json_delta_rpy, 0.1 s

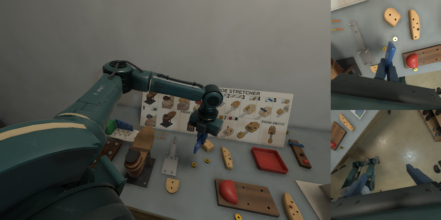R 268 -399 400, 0 0 -100, 0 -100 0, 110. L 470 205 179, 0 0 -100, 8 -100 0, 8. Base. Head 43 34. Camera 94 60 587, 60 56 -56, 68 -73 0

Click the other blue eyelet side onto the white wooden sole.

{"left": {"position": {"x": -5.2, "y": 22.5, "z": 3.0}, "rotation": {"roll": -0.3, "pitch": -0.3, "yaw": 5.7}, "grip": 0.00}}
